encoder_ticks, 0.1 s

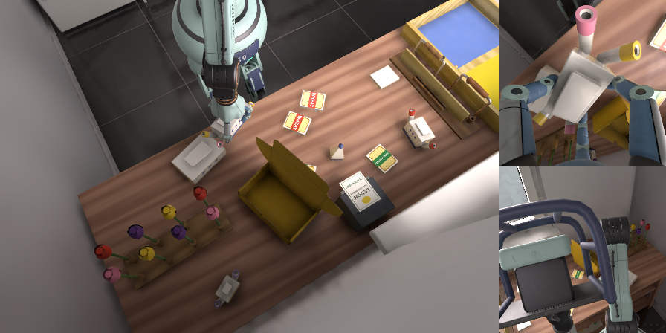R joints 28 21 130 9 22 -60, 305 -171 127, -1 0 -100, 91 41 -1, 69, tips 0 -47 146, 34 19 146, -36 20 146. Torso joints 278. Base. Camera 758 -336 1007, -32 15 -93, 50 86 -3
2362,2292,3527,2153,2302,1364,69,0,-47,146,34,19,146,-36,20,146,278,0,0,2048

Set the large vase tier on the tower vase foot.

2434,2314,3458,2142,2352,1345,54,0,-18,139,21,1,140,-17,-3,137,278,0,0,2048
